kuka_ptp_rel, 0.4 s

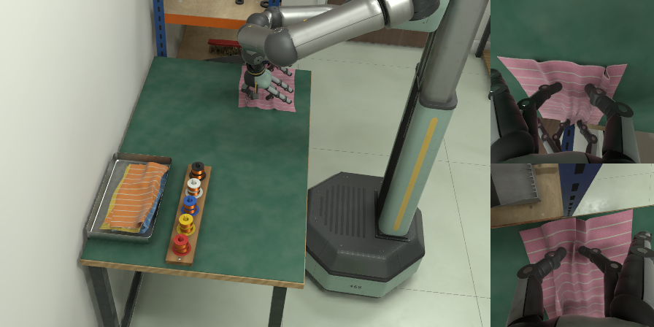R joints 12 -2 -16 84 -38 -110 -126, 465 -137 28, -11 -28 -95, -99 3 10, 17, tips 0 -18 145, 23 96 135, 0 17 147, -23 100 131. L joints 68 22 -106 85 -53 -4 -32, 453 22 28, -11 -28 -95, 99 -3 -11, 35, tips 0 29 146, 23 -102 129, 0 -24 147, -23 -103 129. Torso joints 848. Base. Camera 329 1598 1294, 7 -70 -71, -99 -14 4

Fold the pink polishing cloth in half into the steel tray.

R: PTP_REL {A1 3.47, A2 -1.41, A3 1.31, A4 -4.48, A5 0.63, A6 -0.97, A7 -1.37}
R: GRIP(32.3)
R: SET_thumb({thumb_x 0.0, thumb_y -2.2, thumb_z -0.5})
R: SET_index({index_x 0.0, index_y 2.1, index_z -2.1})
R: SET_middle({middle_x 0.0, middle_y 2.1, middle_z -0.5})
L: PTP_REL {A1 0.88, A2 -1.43, A3 0.31, A4 -3.94, A5 -1.24, A6 3.47, A7 -1.77}
L: GRIP(32.9)
